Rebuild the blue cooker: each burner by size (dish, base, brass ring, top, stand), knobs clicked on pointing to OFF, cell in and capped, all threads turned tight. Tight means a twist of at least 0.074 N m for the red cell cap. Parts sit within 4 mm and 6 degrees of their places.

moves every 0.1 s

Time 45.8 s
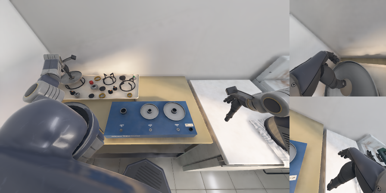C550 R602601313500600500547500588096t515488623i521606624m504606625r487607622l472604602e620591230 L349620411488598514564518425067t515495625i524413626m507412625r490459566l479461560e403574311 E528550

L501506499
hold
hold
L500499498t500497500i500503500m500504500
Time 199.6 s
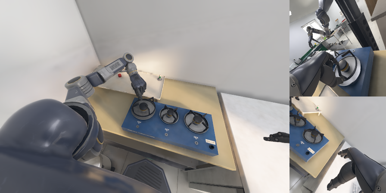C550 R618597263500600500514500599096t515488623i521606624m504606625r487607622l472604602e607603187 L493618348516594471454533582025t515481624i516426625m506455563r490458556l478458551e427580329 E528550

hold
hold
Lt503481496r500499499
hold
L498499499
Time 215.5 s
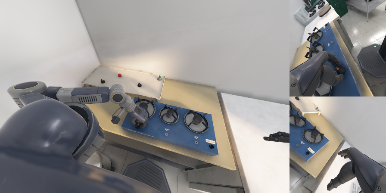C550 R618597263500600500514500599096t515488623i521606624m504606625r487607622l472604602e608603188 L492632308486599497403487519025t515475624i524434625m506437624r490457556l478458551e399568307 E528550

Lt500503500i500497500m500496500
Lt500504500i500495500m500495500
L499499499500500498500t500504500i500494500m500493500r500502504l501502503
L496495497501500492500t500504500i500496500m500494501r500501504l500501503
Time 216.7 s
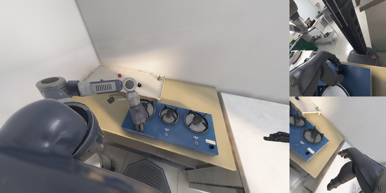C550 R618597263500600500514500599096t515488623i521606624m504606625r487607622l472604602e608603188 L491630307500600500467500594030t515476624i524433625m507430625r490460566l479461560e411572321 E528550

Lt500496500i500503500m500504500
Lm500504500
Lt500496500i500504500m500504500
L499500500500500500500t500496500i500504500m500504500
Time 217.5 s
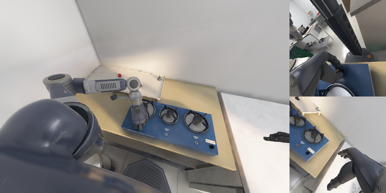C550 R618597263500600500514500599096t515488623i521606624m504606625r487607622l472604602e607603188 L491630307500600500475500597012t515468624i524441625m506440625r490460566l479461560e413572323 E528550

Lt500496500i499505500m500504500
L499500499t500496500i499500500m499500500
Lt500496499i499502499m500502499
Lt501489496i499505497m500505497r500500497l500500498
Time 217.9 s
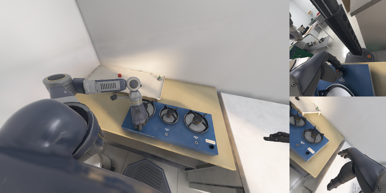C550 R618597263500600500514500599096t515488623i521606624m504606625r487607622l472604602e608603188 L491630307500600500475500597009t515465625i524442626m506441625r490460566l479461560e413572323 E528550

Lt502483494i498509497m500509496l501500497
Lt502483493i498509497r500500497
L499500499500497500500i498509497r500500497l501499497
L499500499500481500500i499510497r500500497
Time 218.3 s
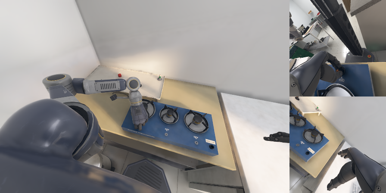C550 R618597263500600500514500599096t515488623i521606624m504606625r487607622l472604602e607603188 L491630307500600500473500596006t516464624i523443625m507442625r490460563l479461557e413572322 E528550

L499500499500464500500t501484494l500500498e469501470
L499500499501456500500r500500497l500500498
L499500499501455500500
L499500500500455500500m499508496r500499497l500499498e472496459
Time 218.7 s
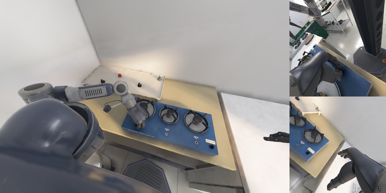C550 R618596263500600500514500599096t515488623i521606624m504606625r487607622l472604602e608603188 L491630307500600500422500563006t515464624i524444625m507442625r490460559l479460554e399573307 E528550

L499500500500458500500
L499500499500474499500
Lr500499498l500499498
L499500500500499500500
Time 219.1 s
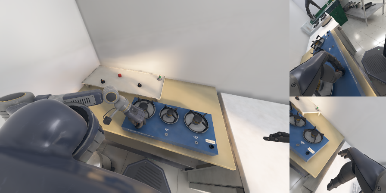C550 R618597263500600500514500599096t515488623i521606624m504606625r487607622l472604602e608603188 L491630307501600500404501527006t515464624i524444625m506442625r490459557l478459552e393571297 E528550

hold
Lt502483494r499498499
hold
hold
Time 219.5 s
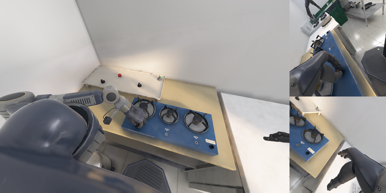C550 R618597263500600500514500599096t515488623i521606624m504606625r487607622l472604602e608603188 L491630307500600499404500527006t515464624i524444625m506442625r490457556l478459551e393571297 E528550

hold
L499501500
hold
hold
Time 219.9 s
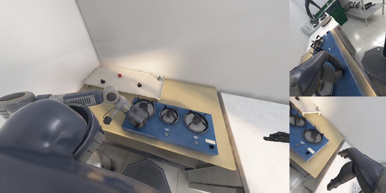C550 R618597263500600500514500599096t515488623i521606624m504606625r487607622l472604602e608603188 L491630307500600499404500528006t515464624i524444625m506442625r490457556l478459551e393571297 E528550

L498501500501495500500
L498502500501491500500
L499506500500493501500
L498510500
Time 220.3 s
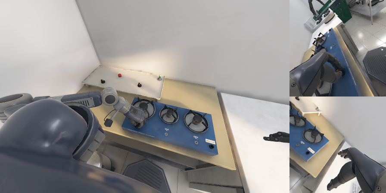C550 R618597263500600500514500599096t515488623i521606624m504606625r487607622l472604602e608603189 L492631307500600500402500519006t514465624i524445625m506443624r490457556l478459551e392571295 E528550

L498512500
L498514500
hold
hold
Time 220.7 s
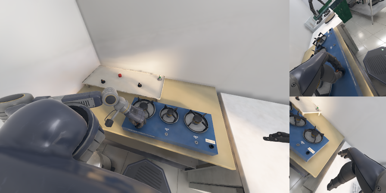C550 R618597264500600500514500599096t515488623i521606624m504606625r487607622l472604602e608603189 L492631308500600500402500519006t514465624i524445625m506443624r490457556l478459551e393571296 E528550

L497509501
L497504501
L497501501
L497498500e499496499
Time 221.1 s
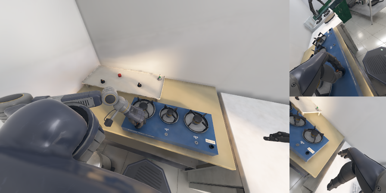C550 R618597263500600500514500599096t515488623i521606624m504606625r487607622l472604602e607603188 L491630307500600499402500519006t515464624i524444625m506442625r490457556l478459551e392571295 E528550

L498498500e498495500
hold
hold
hold
L499499499501505500500t501492497i499505498m500505498
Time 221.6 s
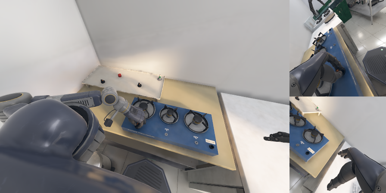C550 R618596263500600500514500599096t515488623i521606624m504606625r487607622l472604602e608603188 L491630307500600500402500519006t515464624i524444626m506442625r490457556l478459551e392570295 E528550

L499500500501509500500t500499500i500501500m500501500
L498500500500507500500t500501500i500498500m500498500
L498499499t499502500i500497500m500497500
Lt499504500i500497500m500496500
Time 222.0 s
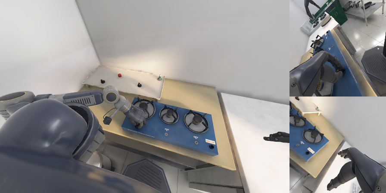C550 R618597263500600500514500599096t515488623i521606624m504606625r487607622l472604602e607603188 L491630307500600500404500528010t515466624i524441626m507440625r490457556l478459551e393571297 E528550

L499497499i500497500m500496500
L499491499t500502500m500498500
L499483500500499500500t500502500i500495500m500498500r500501501l500501501
L495472506500496500500t500511500i500488499m500490500r500501502
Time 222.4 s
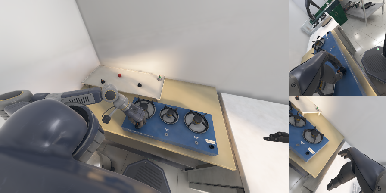C550 R618597263500600500514500599096t515488623i521606624m504606625r487607622l472604602e608603188 L491626307500600500404500527017t514469624i524437626m507436625r490457556l478459551e393569297 E528550

L489466513500493500500t500512500i499487499m500488500r500502506l501502505e493483488
L480472523500488500500t501510500r500501504l501501504e491485479
L473483532500484500500r500501507e489490473
L469492537500482499500r500501505l500500502e493497474
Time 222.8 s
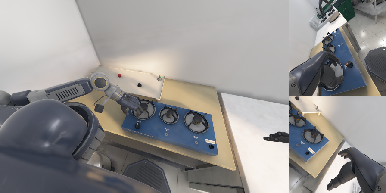C550 R618596263500600500514500599096t515488623i521606624m504606625r487607622l472604602e608603188 L483615317500600500401500510041t515481624i524425625m507425625r490459561l478460555e389563288 E528550

L469497537500481500500e494498478
L469500537500481500500l500500502e497498484
L470500536500482500500r500500501e498498489
L470499536500482500500l501500502
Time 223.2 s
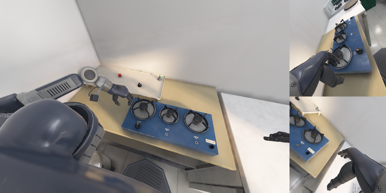C550 R618596263500600500514500599096t515488623i521606624m504606625r487607622l472604602e608603188 L470614334500600499402500482042t515481624i524424625m507425625r490460565l478461557e387562280 E528550

L470499536501482501500
L470500536501482501500e499496497
L470500536501482500500l500500501e501495502
L470500536500482500500e501496505
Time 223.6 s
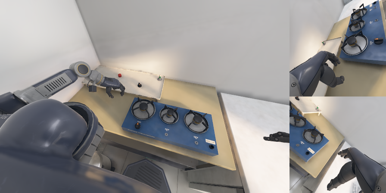C550 R618597263500600500514500599096t515488623i521606624m504606625r487607622l472604602e608603188 L457614351500600500410500456042t515481624i524424625m507425625r490460566l479461559e387562279 E528550

L471500536500481500500e501497506
L471499536501481501500e502495509
L470499536501482501500e502494510
L470499535501482500500e503494512
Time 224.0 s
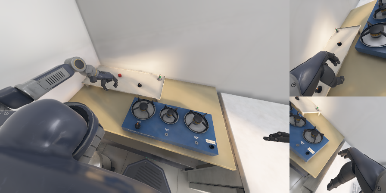C550 R618597263500600500514500599096t515488623i521606624m504606625r487607622l472604602e608603188 L446614365500600500424500435042t515481624i524424625m507425625r490460566l478461559e388560283 E528550

L470499535501482500500e503494512
L470500536501482500500
L470499536500481501500
L471499536500481501500e507495521
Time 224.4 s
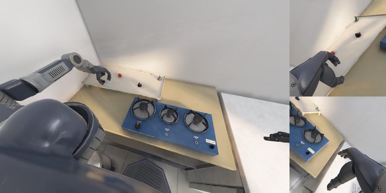C550 R618596263500600500514500599096t515488623i521606624m504606625r487607622l472604602e608603188 L432614381500600500445500416042t515481624i524424625m507425625r490460566l478461559e390558290 E528550

L471500536501482500500e508493521
L471504535501482500500
L472507533501483501500
L479514525501487501500
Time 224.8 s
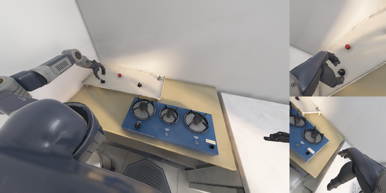C550 R618596263500600500514500599096t515488623i521606624m504606625r487607622l472604602e608603188 L418616399500600500473500404042t515481624i524424625m507425625r490460566l478461559e394557299 E528550

L486520517501491500500
L493518507
L498513501500499501500
L500506499
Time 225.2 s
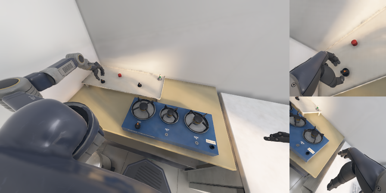C550 R618596263500600500514500599096t515488623i521606624m504606625r487607622l472604602e608603188 L414623404500600500482500402042t515481624i524424625m507425625r490460566l478461559e396561303 E528550

hold
hold
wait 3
L501499498
L502498498
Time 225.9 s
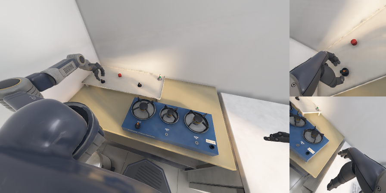C550 R618596263500600500514500599096t515488623i521606624m504606625r487607622l472604602e608603188 L414624404500600500481500402042t515481624i524424625m507425625r490460566l478461559e396561303 E528550

hold
hold
hold
hold
Le500513498
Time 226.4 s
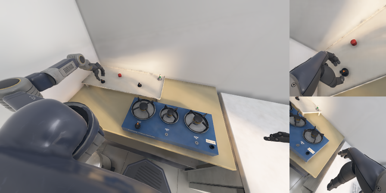C550 R618596263500600500514500599096t515488623i521606624m504606625r487607622l472604602e608603188 L414624404499600500481500402042t515481624i524424625m507425625r490460566l478461559e396561303 E528550

Le501523499
Le502525498
Le503525498
Le505526500
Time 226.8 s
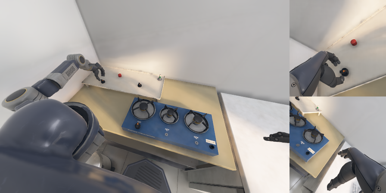C550 R618596263500600500514500599096t515488623i521606624m504606625r487607622l472604602e608603188 L414624404500600500482500402042t515481624i524424625m507425625r490460566l478461559e396572302 E528550

L501499499e507525501
Le505516501
hold
hold
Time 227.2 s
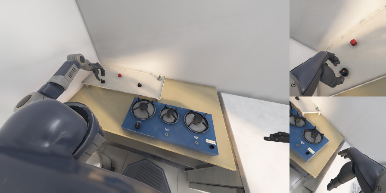C550 R618596263500600500514500599096t515488623i521606624m504606625r487607622l472604602e608603188 L414624404500600500482500402042t515481624i524424625m507425625r490460566l478461559e398579302 E528550

hold
hold
L500503499
L500507499
L499512498
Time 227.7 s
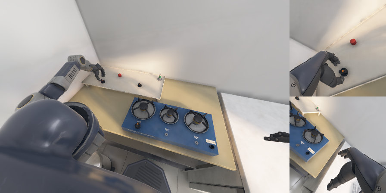C550 R618596263500600500514500599096t515488623i521606624m504606625r487607622l472604602e608603188 L414626404500600500481500402042t515481624i524424625m507425625r490460566l478461559e398579302 E528550

L499515498500499500500
L499515499
L501513499t500496500i500503500m500504500
L501509499i500504500m500505500
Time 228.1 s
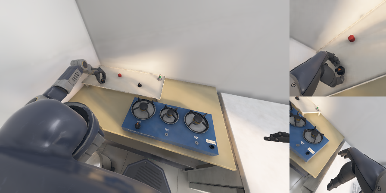C550 R618596263500600500514500599096t515488623i521606624m504606625r487607622l472604602e608603188 L414632404500600500482500402039t515480624i523426625m507426625r490460566l478461559e399583302 E528550

L500505499t500496500
L499502499t500497500i500504500m500505500
Lt500497500i500504500m500505500
L500500499t500497500m500505500
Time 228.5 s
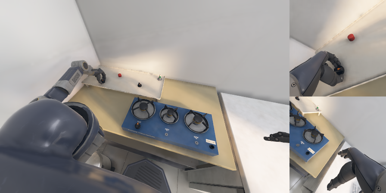C550 R618596263500600500514500599096t515488623i521606624m504606625r487607622l472604602e608603188 L414634404500600500482500402030t515476624i523431625m507432625r490460566l478461559e400584302 E528550

Lt500497500i500504500m500505500
Lt500501500m500499500
Li500504500
Lt500493499i500501500m500503499
L500499498t501485497i499503499m499508498r500500497l501500498
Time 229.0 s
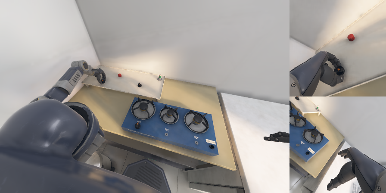C550 R618596263500600500514500599096t515488623i521606624m504606625r487607622l472604602e608603188 L414634404500600500482500402030t515478624i524433625m507432625r490460566l478461559e400584302 E528550

L500498498t501483497i499504499
L500491499t501487497r500500497l501499497
L500482499i499506498m500508497r500500497
L503469496500502500500l501500498e494483499
